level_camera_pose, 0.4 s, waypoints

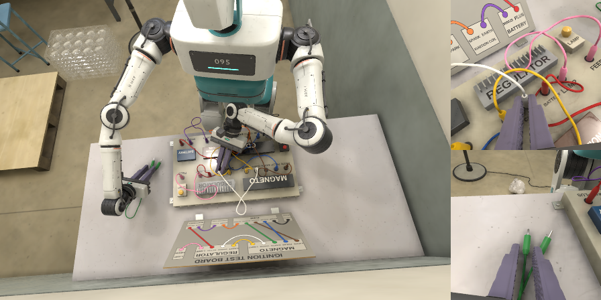R -412 997 313, 14 68 71, 98 1 -20, 21. L -103 961 289, -30 72 -62, -90 0 43, 9. Base. Camera 1017, -8 93 36, 100 9 0
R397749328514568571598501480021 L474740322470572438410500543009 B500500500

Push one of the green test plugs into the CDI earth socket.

R398750332515568571598501479021 L475742322471573439410500543000
